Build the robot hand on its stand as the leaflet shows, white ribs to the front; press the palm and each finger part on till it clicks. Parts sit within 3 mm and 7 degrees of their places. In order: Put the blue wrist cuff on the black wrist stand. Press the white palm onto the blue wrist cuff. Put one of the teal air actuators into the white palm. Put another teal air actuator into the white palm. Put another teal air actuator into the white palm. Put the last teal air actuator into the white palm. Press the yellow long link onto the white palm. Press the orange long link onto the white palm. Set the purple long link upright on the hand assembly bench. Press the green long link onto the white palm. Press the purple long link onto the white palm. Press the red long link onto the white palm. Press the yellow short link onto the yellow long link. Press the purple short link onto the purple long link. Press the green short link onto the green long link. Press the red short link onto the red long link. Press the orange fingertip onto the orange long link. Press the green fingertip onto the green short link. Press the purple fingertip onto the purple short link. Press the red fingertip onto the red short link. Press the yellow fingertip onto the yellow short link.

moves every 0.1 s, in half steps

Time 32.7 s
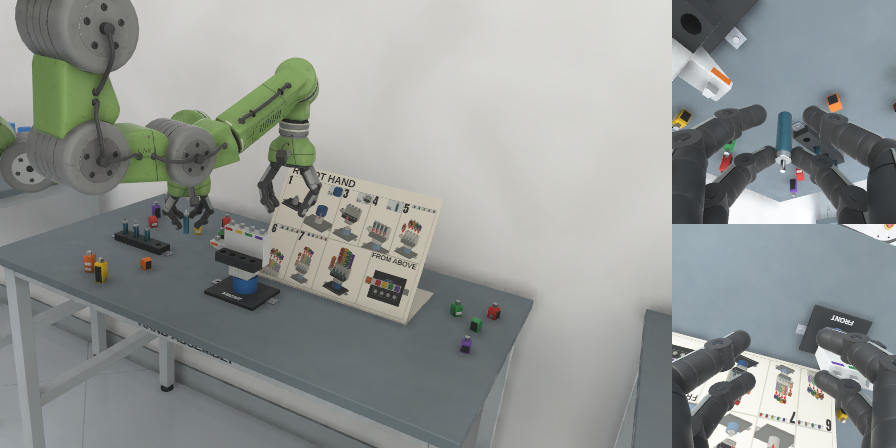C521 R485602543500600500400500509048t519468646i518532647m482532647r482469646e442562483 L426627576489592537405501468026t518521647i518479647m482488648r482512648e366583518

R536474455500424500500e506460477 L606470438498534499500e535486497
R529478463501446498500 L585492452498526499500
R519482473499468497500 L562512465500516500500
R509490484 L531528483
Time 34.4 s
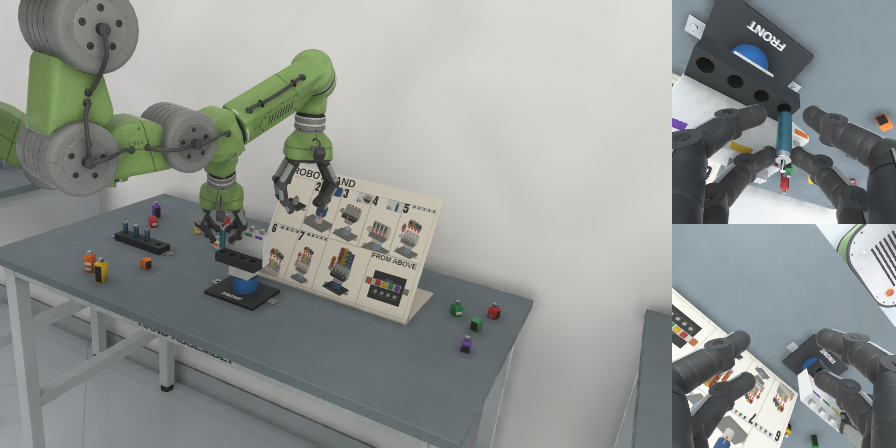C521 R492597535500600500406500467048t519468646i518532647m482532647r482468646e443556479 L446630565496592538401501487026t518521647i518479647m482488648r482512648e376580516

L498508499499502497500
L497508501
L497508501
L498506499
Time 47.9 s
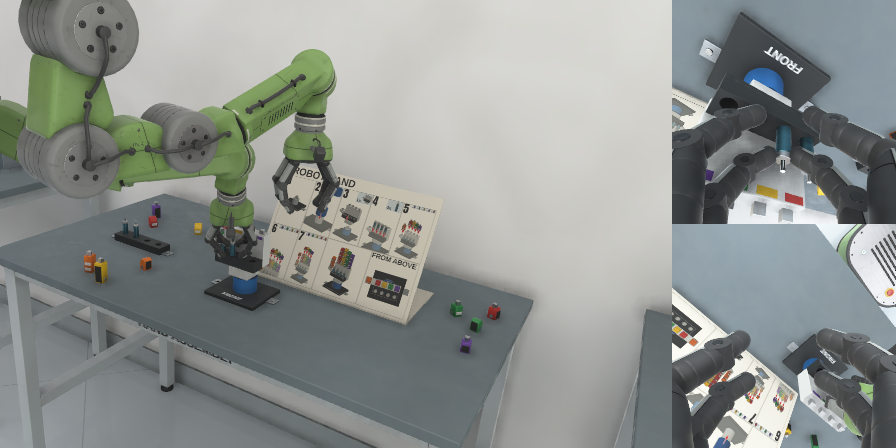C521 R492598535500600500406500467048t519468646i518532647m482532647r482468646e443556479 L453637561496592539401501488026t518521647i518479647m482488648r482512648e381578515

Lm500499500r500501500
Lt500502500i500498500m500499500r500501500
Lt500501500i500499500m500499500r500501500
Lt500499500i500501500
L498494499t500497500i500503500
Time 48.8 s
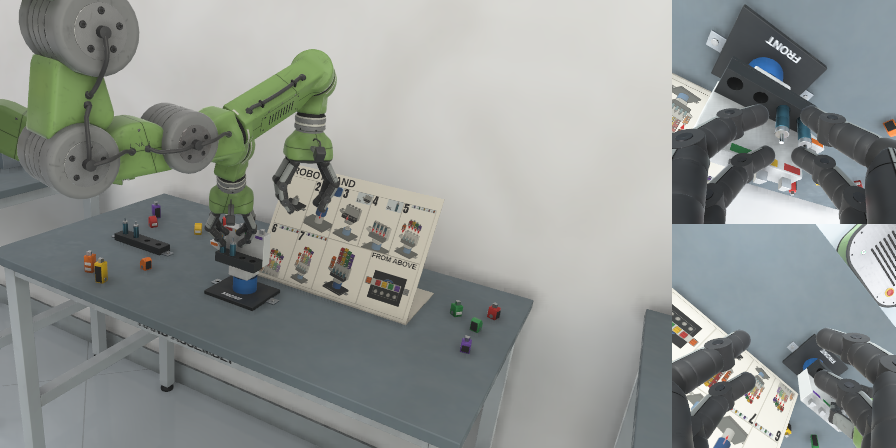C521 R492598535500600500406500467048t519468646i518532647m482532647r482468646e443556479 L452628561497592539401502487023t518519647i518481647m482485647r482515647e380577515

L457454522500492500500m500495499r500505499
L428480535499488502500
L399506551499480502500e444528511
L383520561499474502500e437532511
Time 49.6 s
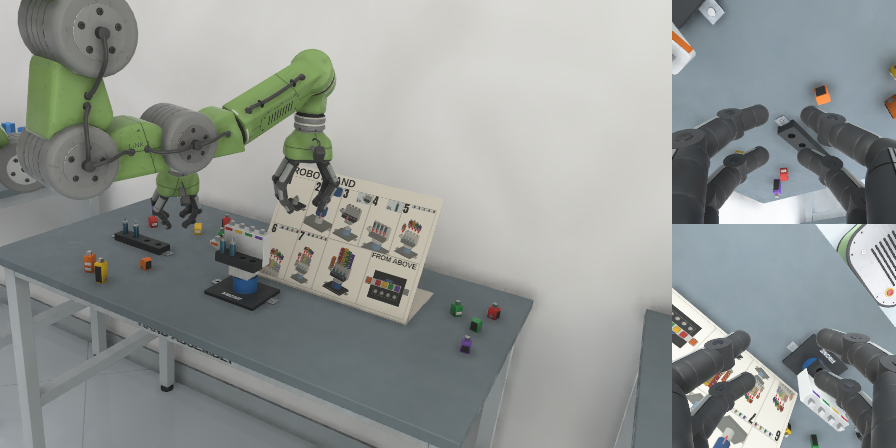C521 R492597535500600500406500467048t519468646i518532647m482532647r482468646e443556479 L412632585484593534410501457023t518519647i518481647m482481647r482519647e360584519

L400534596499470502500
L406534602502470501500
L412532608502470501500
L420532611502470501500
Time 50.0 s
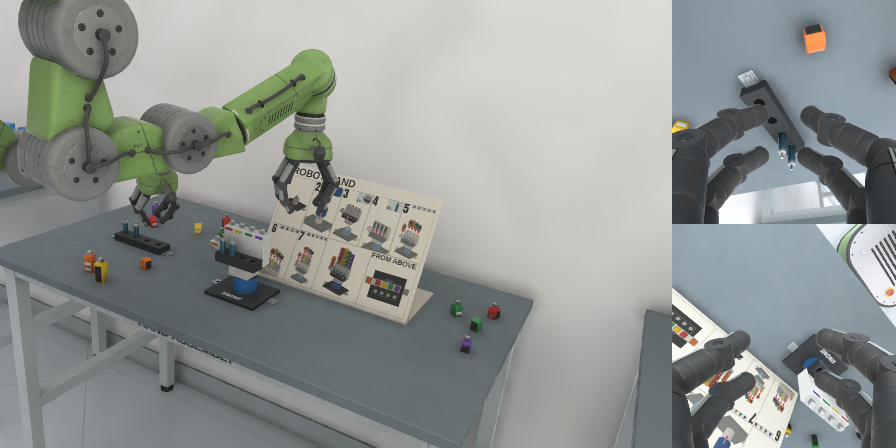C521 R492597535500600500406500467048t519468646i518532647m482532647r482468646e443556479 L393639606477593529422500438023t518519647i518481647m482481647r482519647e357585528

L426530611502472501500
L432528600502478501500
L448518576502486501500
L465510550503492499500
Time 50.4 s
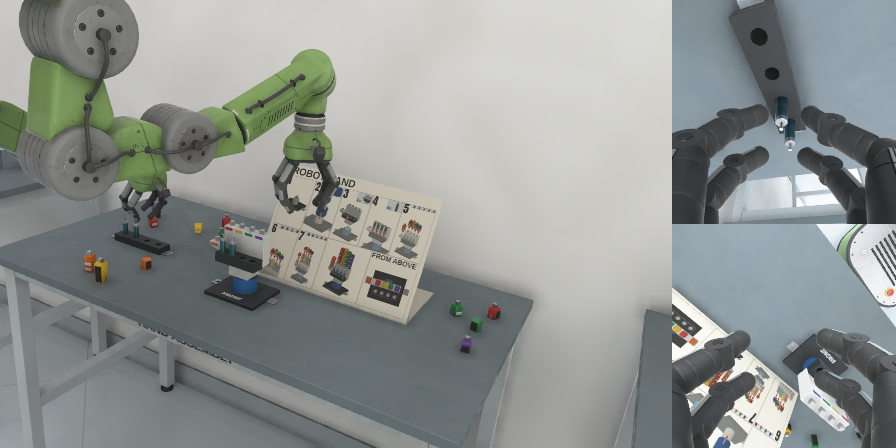C521 R492597535500600500406500467048t519468646i518532647m482532647r482468646e443556479 L381644625472593525431499427023t518519647i518481647m482481647r482519647e358580542

L484504524
hold
hold
hold
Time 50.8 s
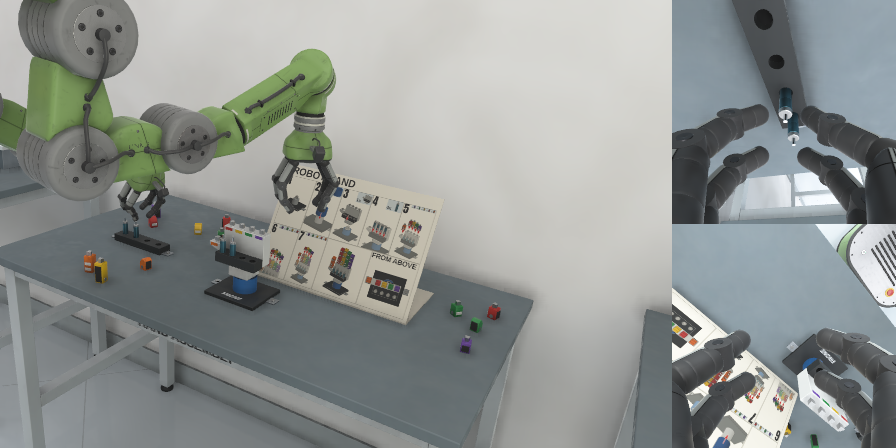C521 R492597535500600500406500467048t519468646i518532647m482532647r482468646e443556479 L380645627473593526432500427023t518519647i518481647m482481647r482519647e358580544

hold
hold
L501498498
L501498498
hold
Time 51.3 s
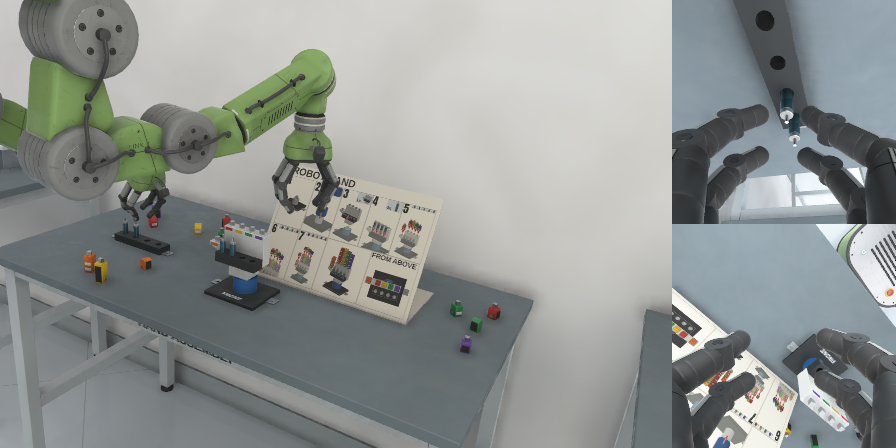C521 R492597535500600500406500467048t519468646i518532647m482532647r482468646e443556479 L380645627473593526432501427023t518519647i518481647m482481647r482519647e358580544

hold
L499518497t500502500i500498500m500498500r500502500
L497538497499498502500
L495550496m500499500
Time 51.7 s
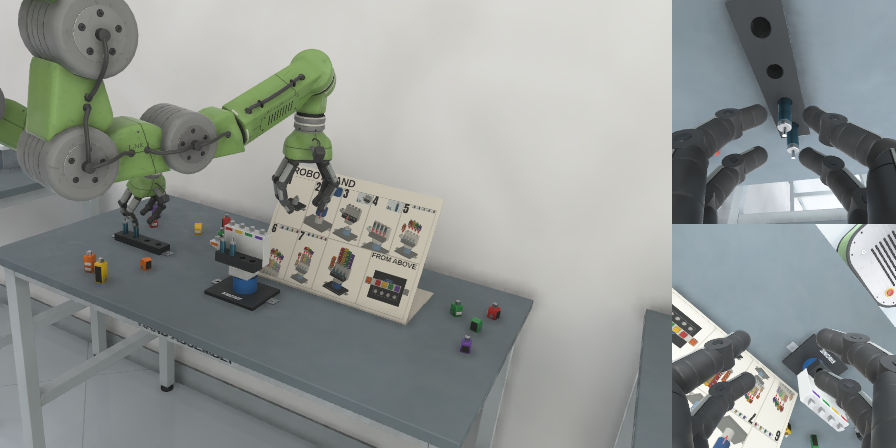C521 R492597535500600500406500467048t519468646i518532647m482532647r482468646e443556479 L380650627472592525432500426026t518521647i518479647m482479647r482521647e358580545

L498548499500500500500
L499540497
L499526497
L499512497
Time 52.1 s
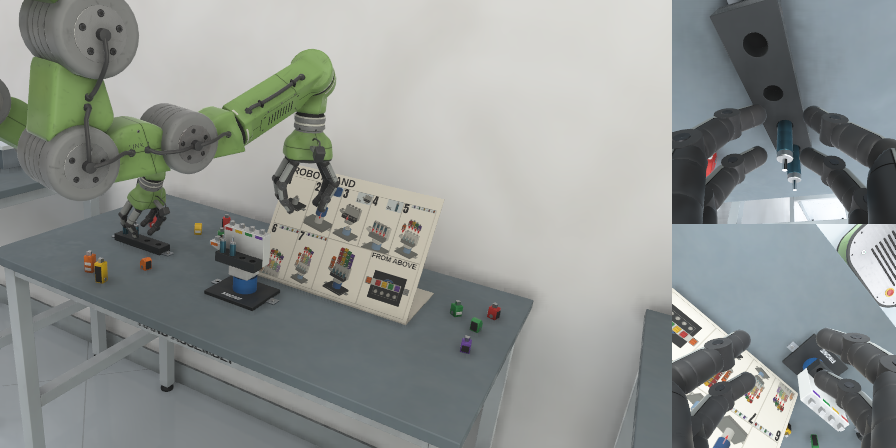C521 R492597535500600500406500467048t519468646i518532647m482532647r482468646e443556479 L380658627472593525432499427026t518521647i518479647m482479647r482521647e359580546

hold
hold
hold
Lm500515498r500485498
hold
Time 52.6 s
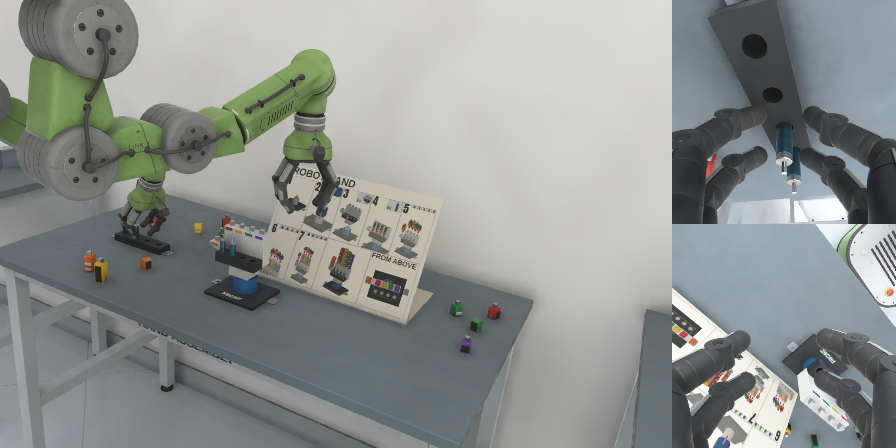C521 R492597535500600500406500467048t519468646i518532647m482532647r482468646e443556479 L380658627472593525432500427026t518521647i518479647m482481647r482519647e359580546

Lm500514498r500485498
Lm500513497r500487497
Lm500517495r500483495
Lm500517494r500484494
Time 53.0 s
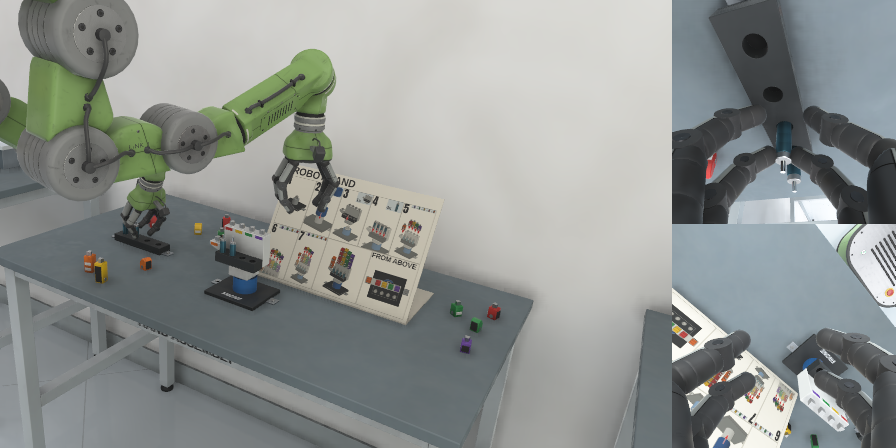C521 R492597535500600500406500467048t519468646i518532647m482532647r482468646e443556479 L380657627472593526432500427026t518521647i518479647m482488648r482512648e359580546

hold
hold
hold
R500506479500504500500 L499482497
R504516455500510500500 L499460496
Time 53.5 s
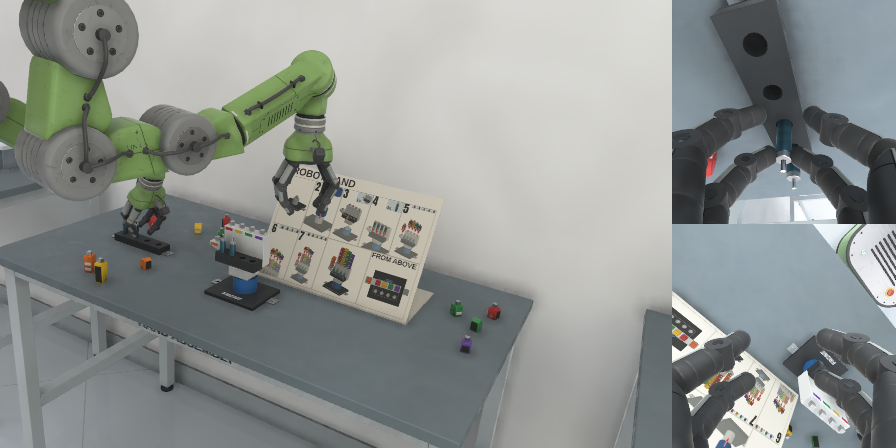C521 R492598533500600500405500469048t519468646i518532647m482532647r482468646e442557478 L380656626472593525432500427026t518521647i518479647m482488648r482512648e359580546

R510532419500520500500 L506438487500504500500
R515544389500530500500 L517430468500508500500
R519550371498536499500 L539430439500518500500
R517550375498536499500 L561434410500528500500
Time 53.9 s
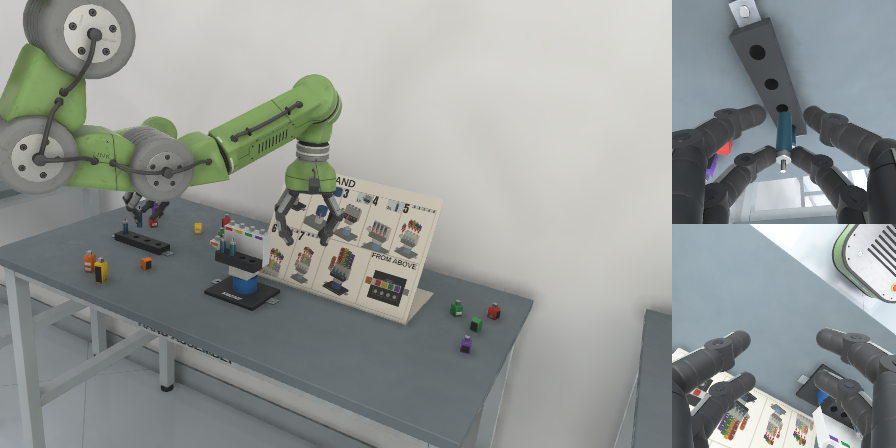C521 R495607511500600500401500489048t519468646i518532647m482532647r482468646e437564467 L386642618475593528426501433026t518521647i518479647m482488648r482512648e357582538

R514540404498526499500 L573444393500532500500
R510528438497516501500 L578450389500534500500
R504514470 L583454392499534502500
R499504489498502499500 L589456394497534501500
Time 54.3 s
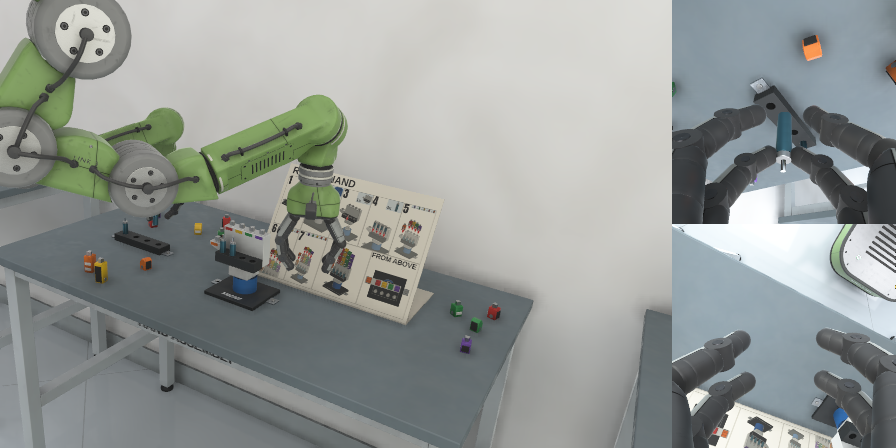C521 R497612499500600500400500499048t519468646i518532647m482532647r482468646e433568461 L402631596482592535412501453026t518521647i518479647m482488648r482512648e356584524

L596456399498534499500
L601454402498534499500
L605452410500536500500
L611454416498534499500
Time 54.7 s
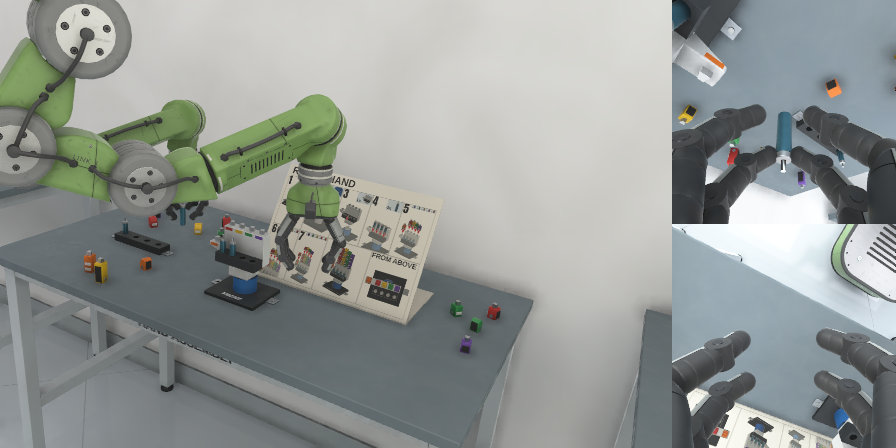C521 R497612499500600500400500499048t519468646i518532647m482532647r482468646e433568461 L423622577492592538403501476026t518521647i518479647m482488648r482512648e361582518

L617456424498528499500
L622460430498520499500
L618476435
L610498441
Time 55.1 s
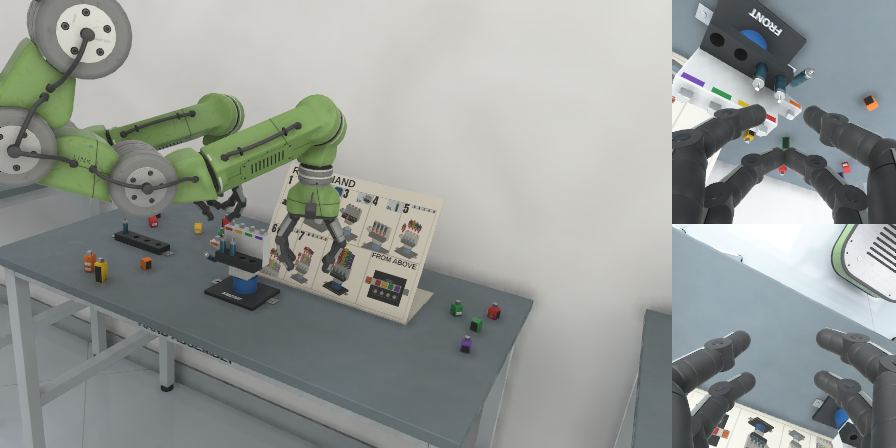C521 R497612499500600499400500499048t519468646i518532647m482532647r482468646e433568461 L448616563495592538401500487026t518521647i518479647m482495646r482506646e377574516

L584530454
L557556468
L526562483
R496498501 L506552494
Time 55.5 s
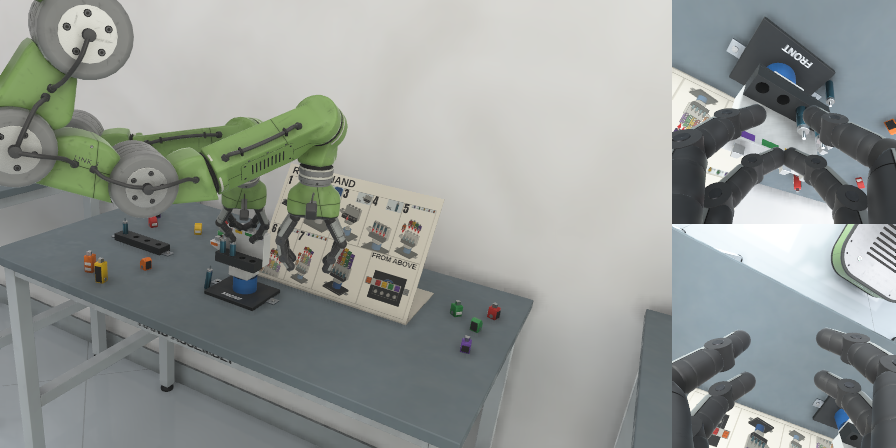C521 R498612499500600500400500499048t519468646i518532647m482532647r482468646e433568461 L459626558495592538401500487026t518521647i518479647m482495646r482506646e387570515

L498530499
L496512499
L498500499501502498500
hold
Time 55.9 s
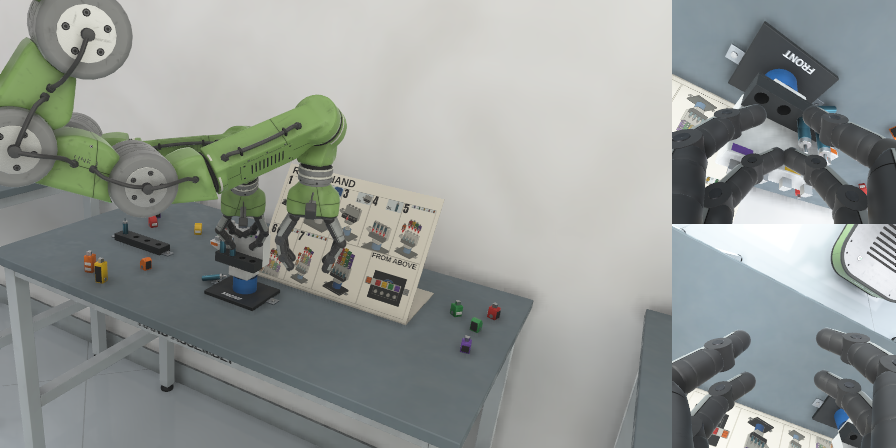C521 R497612499500600500400500499048t519468646i518532647m482532647r482468646e433568461 L459629558496592538401501488026t518521647i518479647m482495646r482506646e386572515

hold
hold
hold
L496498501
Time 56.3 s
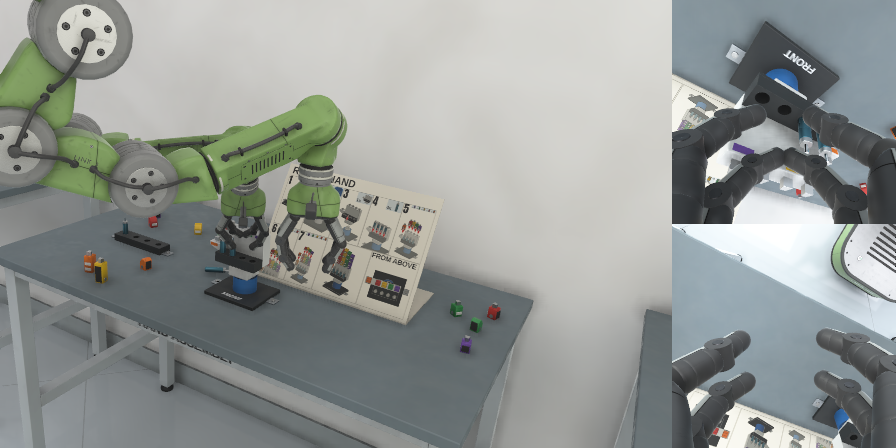C521 R498612499500600500400500499048t519468646i518532647m482532647r482468646e433568461 L459629558496592538401501488026t518521647i518479647m482495646r482506646e386572515

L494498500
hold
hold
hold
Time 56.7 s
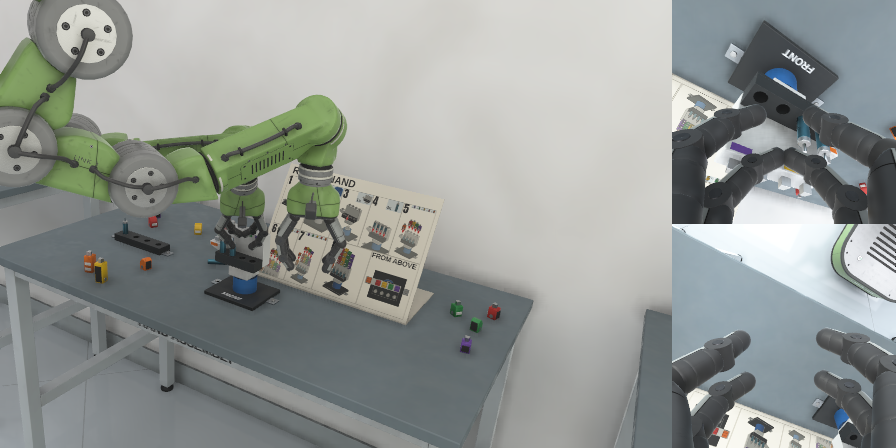C521 R497612499500600500400500499048t519468646i518532647m482532647r482468646e433568461 L459629558496592538401501488026t518521647i518479647m482495646r482506646e386572515

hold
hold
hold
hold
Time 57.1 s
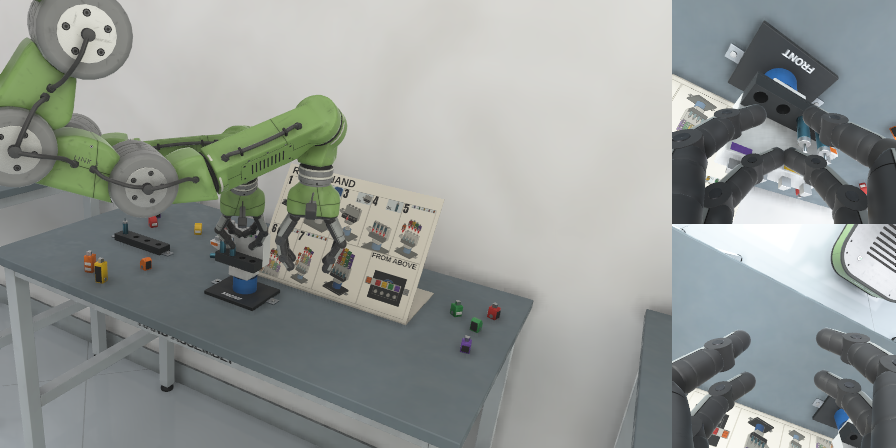C521 R498612499500600500400500499048t519468646i518532647m482532647r482468646e433568461 L459629558496592538401501488026t518521647i518479647m482495646r482506646e386572515

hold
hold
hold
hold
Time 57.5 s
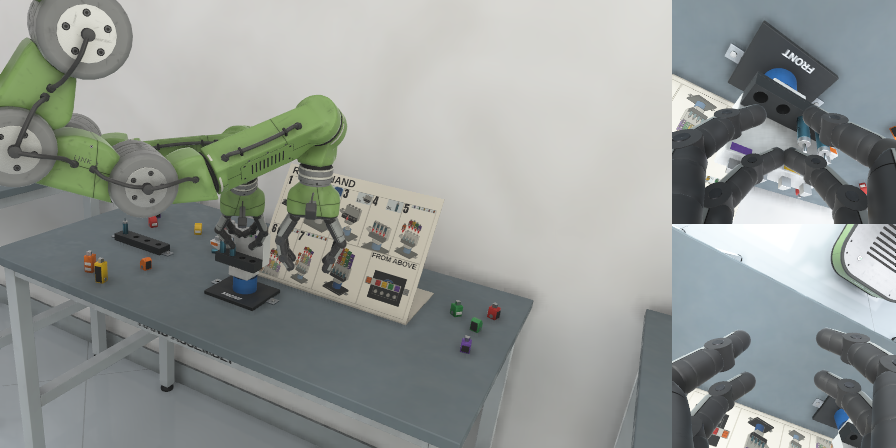C521 R497612499500600500400500499048t519468646i518532647m482532647r482468646e433568461 L459629558496592538401501488026t518521647i518479647m482495646r482506646e386572515

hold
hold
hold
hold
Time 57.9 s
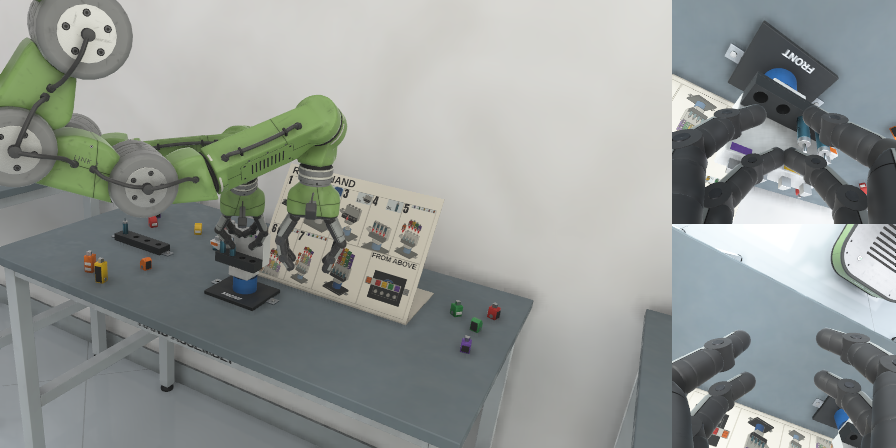C521 R497612499500600500400500499048t519468646i518532647m482532647r482468646e433568461 L459629558496592538401501488026t518521647i518479647m482495646r482506646e386572515

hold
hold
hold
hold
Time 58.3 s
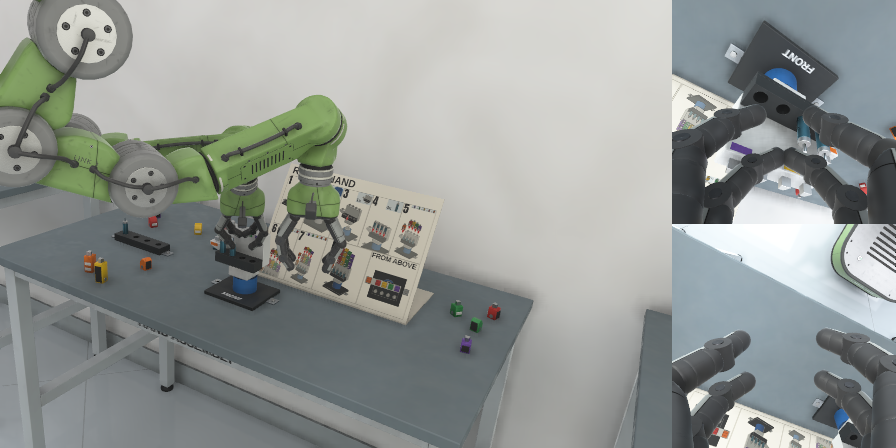C521 R497612499500600500400500499048t519468646i518532647m482532647r482468646e433568461 L459629558496592538401501488026t518521647i518479647m482495646r482506646e386572515

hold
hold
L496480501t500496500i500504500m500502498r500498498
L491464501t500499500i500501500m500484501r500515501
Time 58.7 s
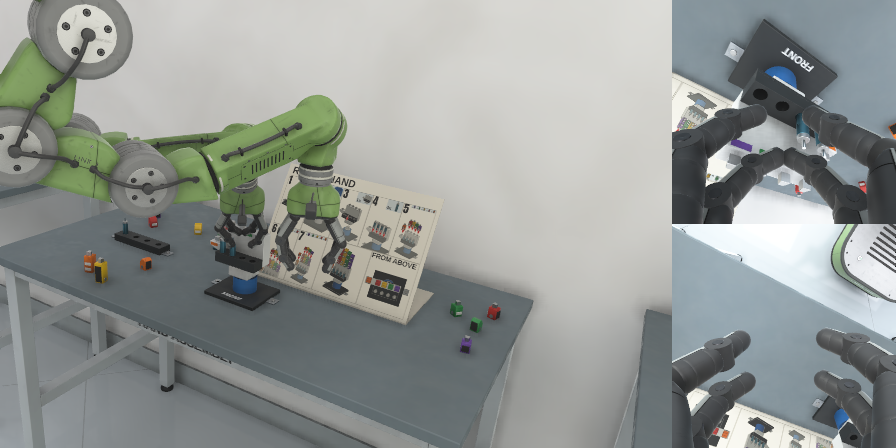C521 R498612499500600500400500499048t519468646i518532647m482532647r482468646e433568461 L458627558496592538401501488023t518520647i518480647m482494645r482507646e386572515

L474460508t500501500i500499500m500484501r500515501
L450472517t500502500i500498500
L421496529500498500500
L402520537498492499500m500498500r500502500
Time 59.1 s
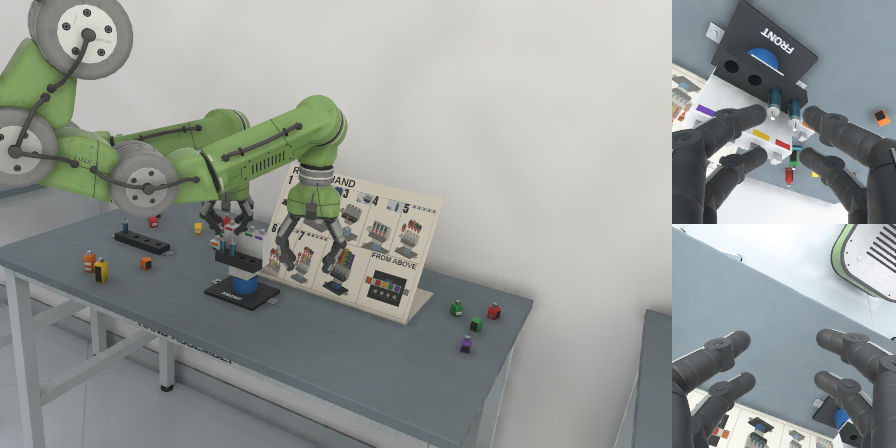C521 R498612499500600500400500499048t519468646i518532647m482532647r482468646e433568461 L447623562496592538401501487026t518521647i518479647m482479647r482521647e378574515

L403534540492470499500
L417534540486446498500
L428536548483424494500
L433538558480412491500
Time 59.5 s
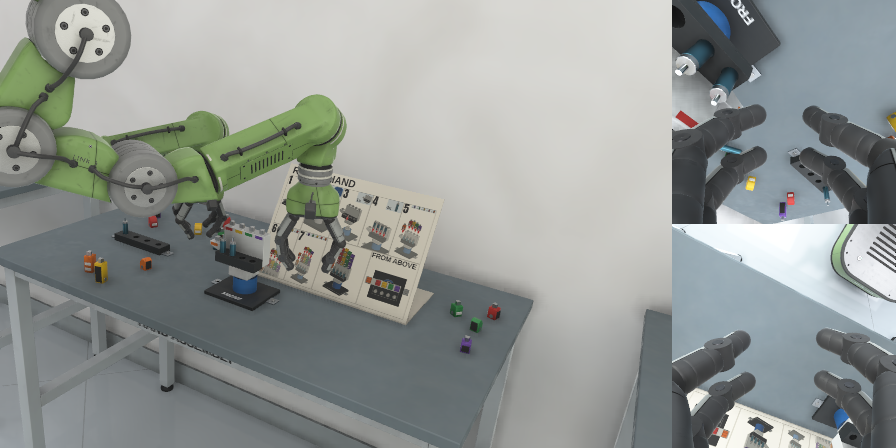C521 R497612499500600500400500499048t519468646i518532647m482532647r482468646e433568461 L430631571487596525414502448026t518521647i518479647m482479647r482521647e370577519

L433538569481408487500
L438536574484410484500
L443536578487410481500
L449536580490410478500
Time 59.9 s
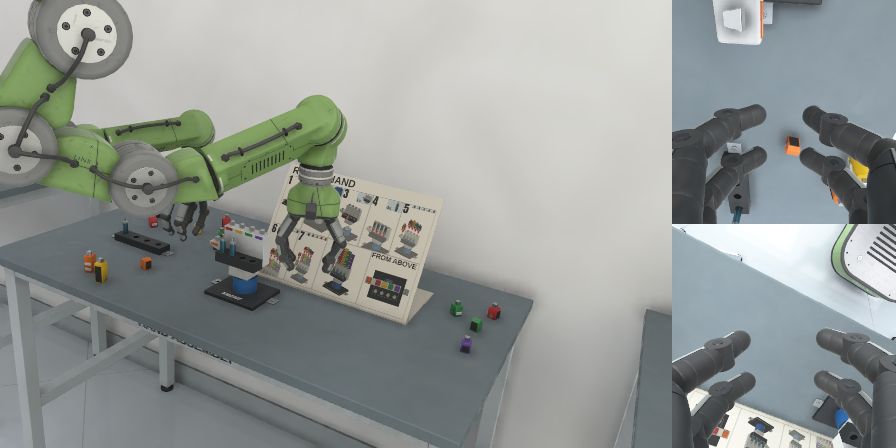C521 R497612500500600500400500499048t519468646i518532647m482532647r482468646e433568461 L418639586489599504464500407026t518521647i518479647m482479647r482521647e368574531

L456532576495416477500
L461528567498426480500
L471522551500450487500
L480516536502474492500
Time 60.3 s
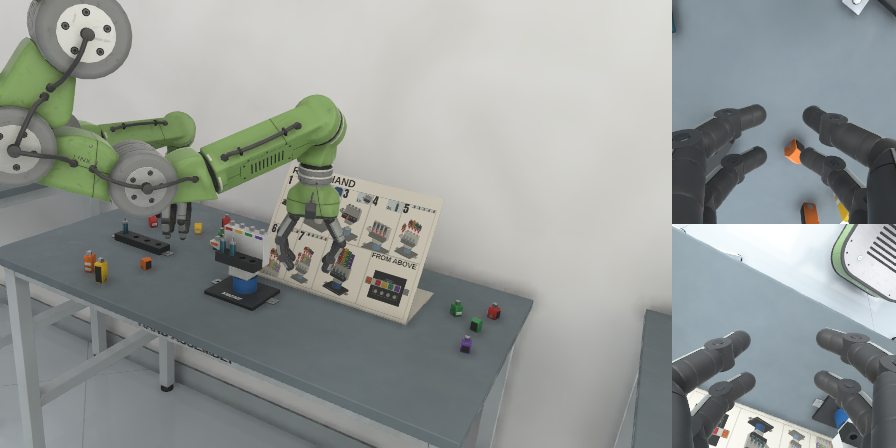C521 R497612500500600500400500499048t519468646i518532647m482532647r482468646e433568461 L412645599499600499508499400026t518521647i518479647m482479647r482521647e364573539

L490506518503490497500
hold
L498498499
hold
L498498499
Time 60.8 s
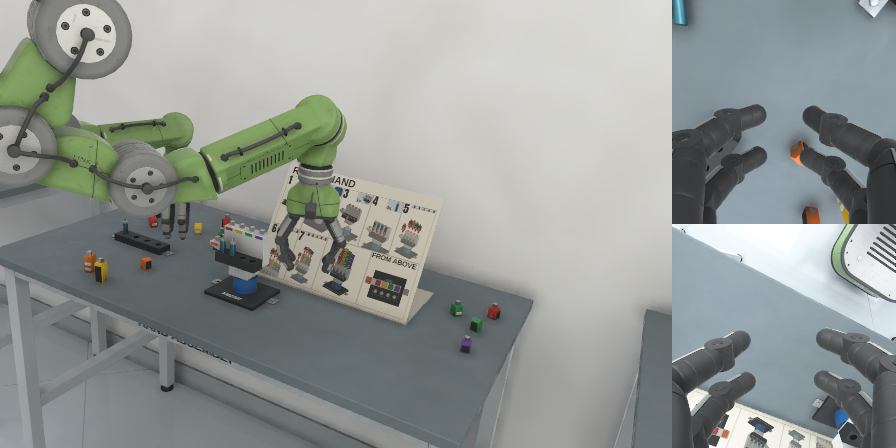C521 R497612499500600500400500499048t519468646i518532647m482532647r482468646e433568461 L411646601500600500511500401026t518521647i518479647m482479647r482521647e364573540

B506498500
B516495500
B527491500
B537488500
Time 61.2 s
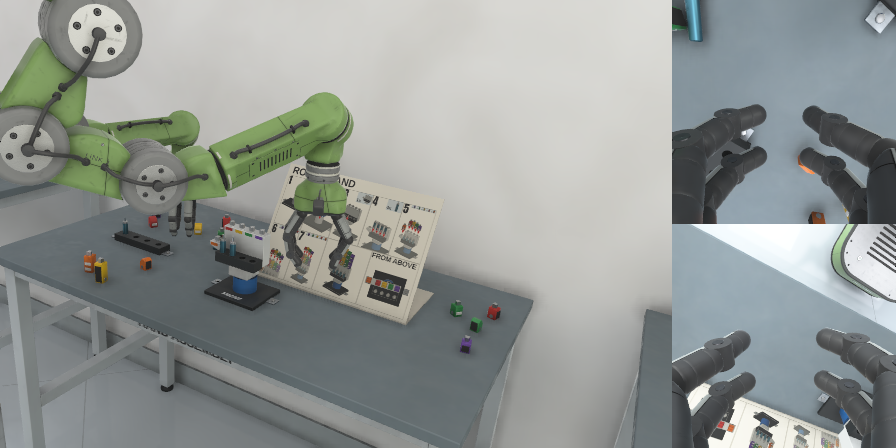C521 R502612504501600500400501499048t519468646i518532647m482532647r482468646e438568465 L416645605501600500511500401026t518521647i518479647m482479647r482521647e368573545

B545486500
B550485500
B551484500
B550484500
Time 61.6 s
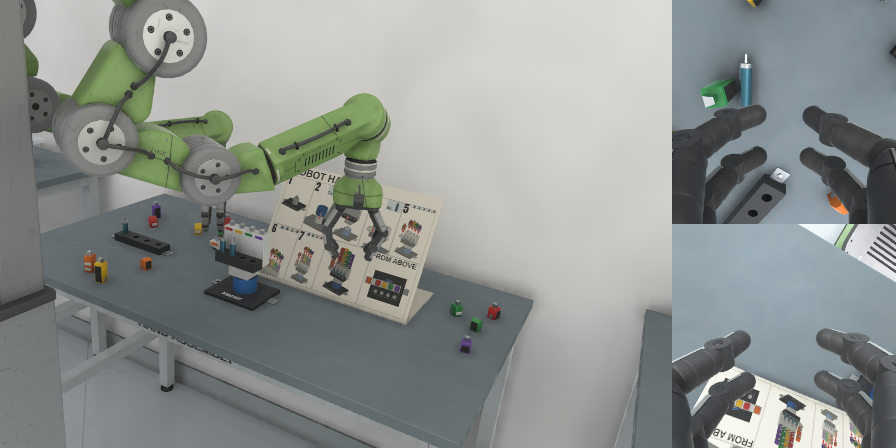C521 R519613520500600499400500499048t519468646i518532647m482532647r482468646e453568478 L433646621500600500511500401026t518521647i518479647m482479647r482521647e383573558

B546486500
B539488500
B530491500
B519494500
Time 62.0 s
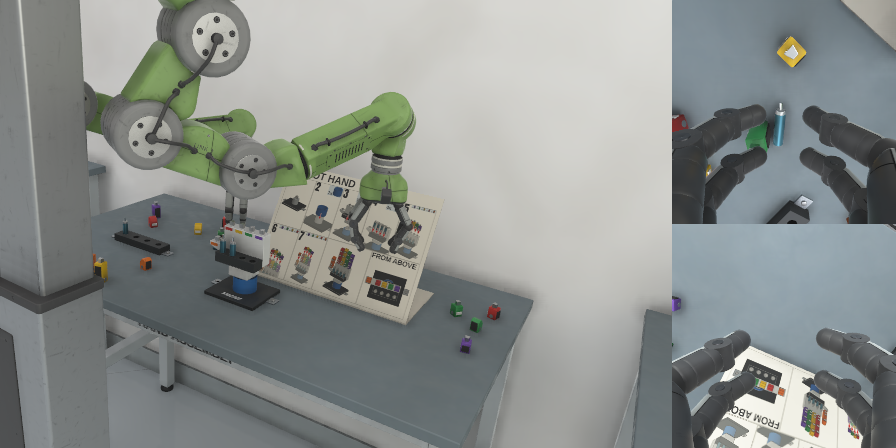C521 R531613530500600499400500499048t519468646i518532647m482532647r482468646e465568490 L445646631500600500511500401026t518521647i518479647m482479647r482521647e396573569

B508498500
hold
hold
hold
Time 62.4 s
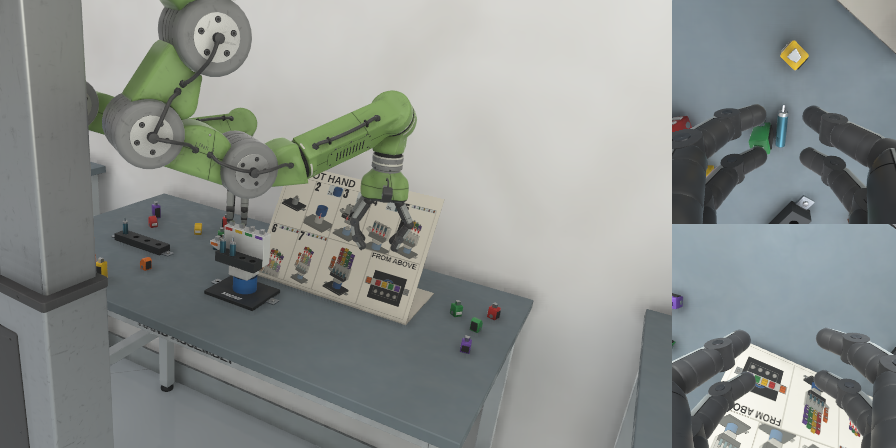C521 R530612530500600500400500499048t519468646i518532647m482532647r482468646e466568491 L444645631500600500511500401026t518521647i518479647m482479647r482521647e397573571

hold
hold
hold
hold
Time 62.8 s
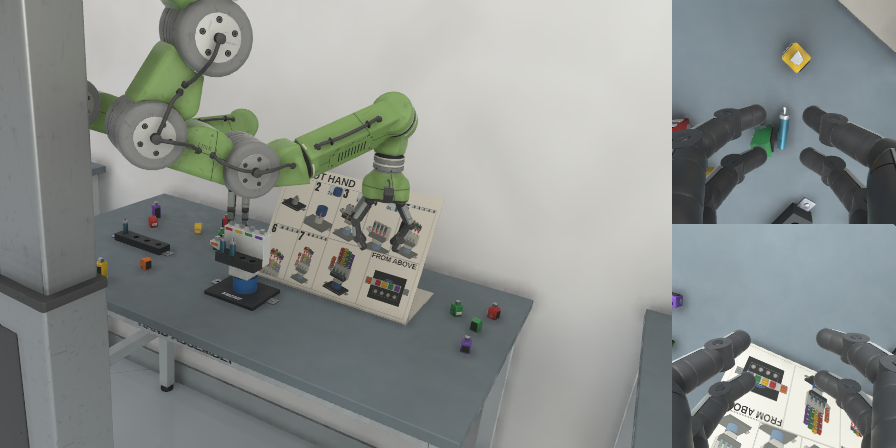C521 R531613531500600499400500499048t519468646i518532647m482532647r482468646e467568492 L445646632500600500511500401026t518521647i518479647m482479647r482521647e397573571

hold
L495500496
L494514498
L496532501
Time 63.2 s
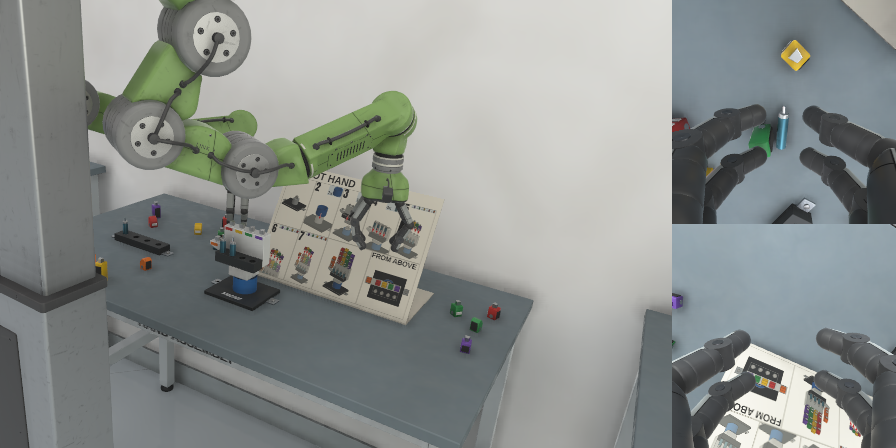C521 R531612530500600500400500499048t519468646i518532647m482532647r482468646e467568491 L444648631500600500511500401026t518521647i518479647m482479647r482521647e397574571

L498540499
L498538499
L497524497
hold
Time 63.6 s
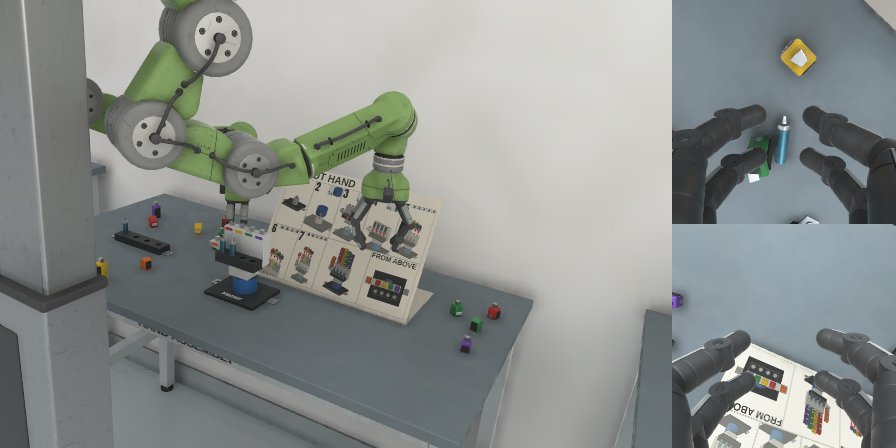C521 R531612531500600499400500499048t519468646i518532647m482532647r482468646e467568491 L444654632500600500511500401026t518521647i518479647m482479647r482521647e398575572

hold
L498498499
hold
hold
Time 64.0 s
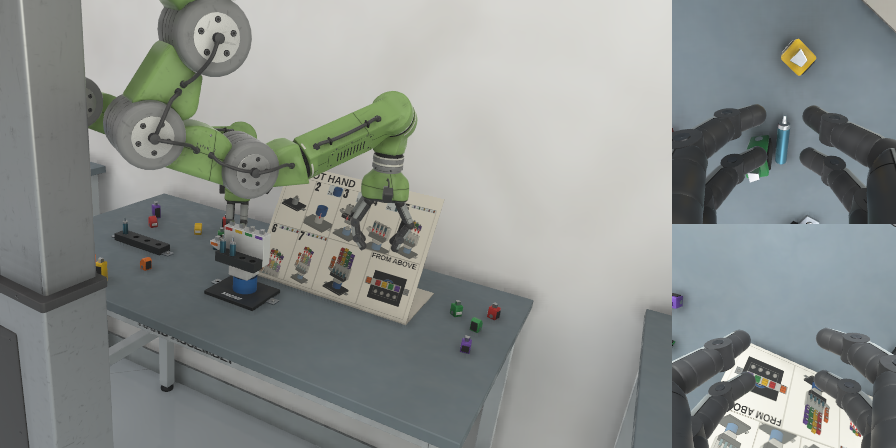C521 R531612530500600500400500499048t519468646i518532647m482532647r482468646e467568491 L444654632500600500511500401026t518521647i518479647m482479647r482521647e398575572

hold
hold
L497512497500504500500
L497524497500508500500
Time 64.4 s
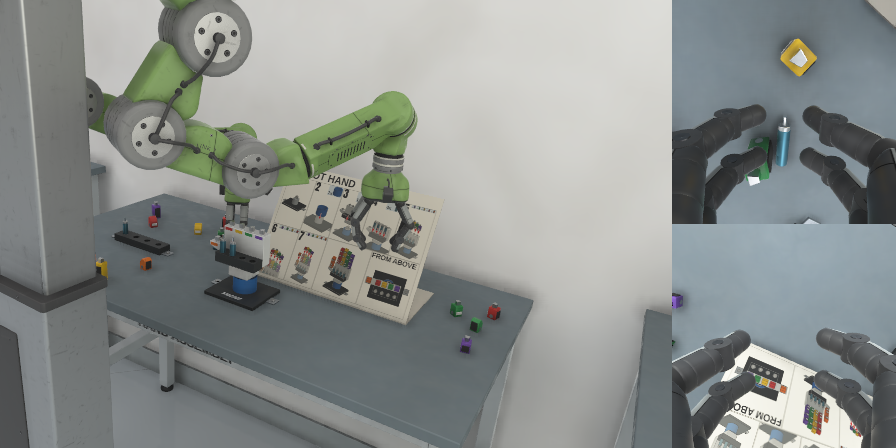C521 R531612530500600500400500499048t519468646i518532647m482532647r482468646e467568491 L444656631500600500509500400026t518521647i518479647m482479647r482521647e398575572

L497532497500510500500
L499532497501510498500
L499532497
L497532497
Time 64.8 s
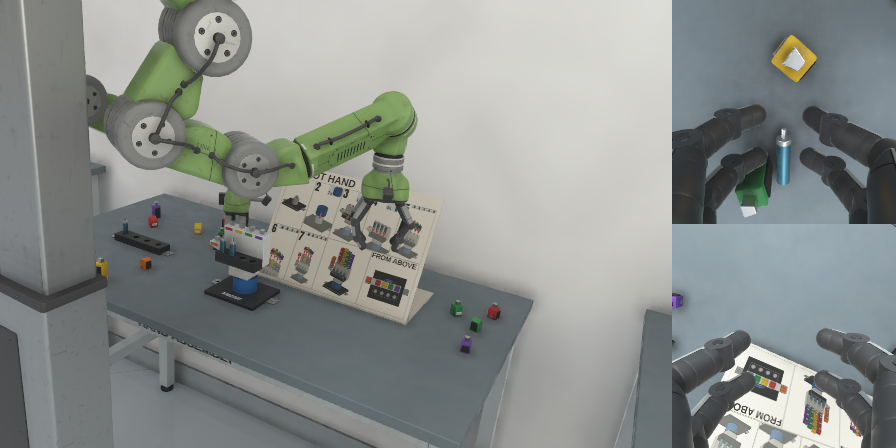C521 R531612530500600500400500499048t519468646i518532647m482532647r482468646e467568491 L444663631500600500504500400026t518521647i518479647m482479647r482521647e398576573

L498528499
L498522499
L498512499
hold
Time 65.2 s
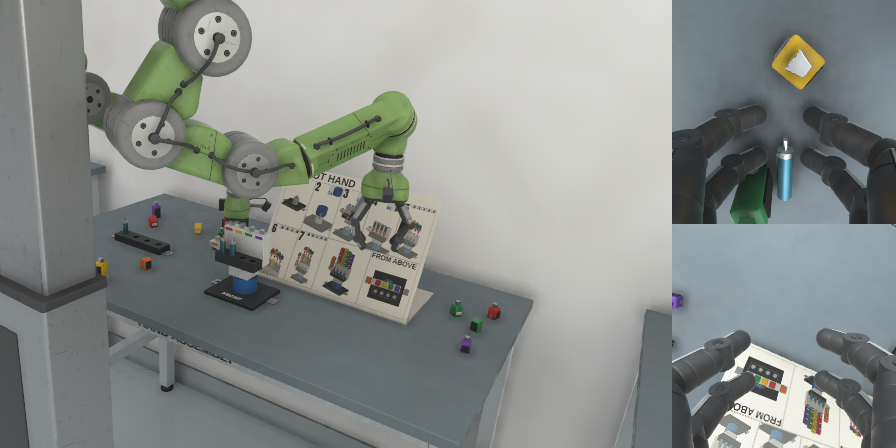C521 R531612530500600500400500499048t519468646i518532647m482532647r482468646e467568491 L444666631500600500504500400026t518521647i518479647m482479646r482521646e399577574

hold
hold
Lm500513499r500487499
hold
Lm500510500r500489500
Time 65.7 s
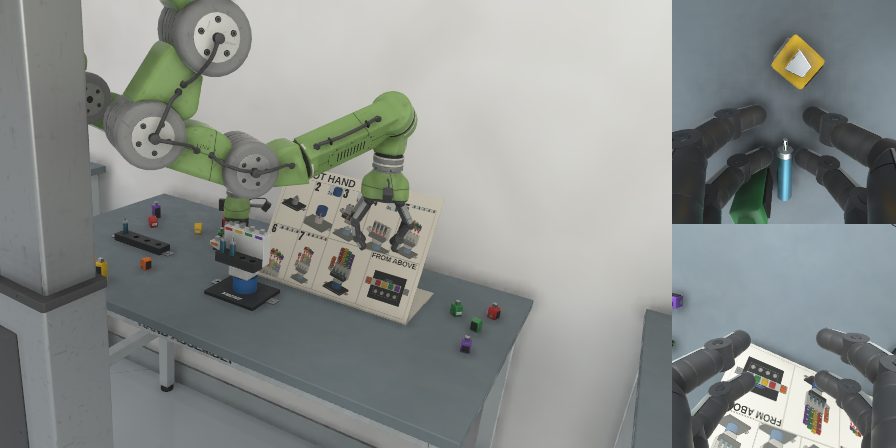C521 R531612530500600500400500499048t519468646i518532647m482532647r482468646e467568492 L444666631501600500504500400026t518521647i518479647m482486646r482514646e399577574

Lm500507499r500493499
Lm500506499
L497504497500500500500
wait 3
L497486497
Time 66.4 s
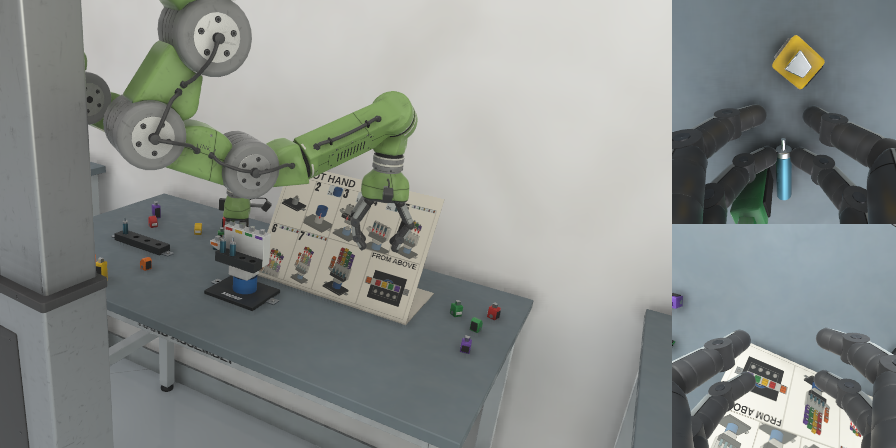C521 R531612530500600500400500499048t519468646i518532647m482532647r482468646e467568492 L444666632500600500504500400026t518521647i518479647m482487647r482513647e399577574

L497466497
R498498499 L499436497
L497418497500502500500
L497420495500512500500
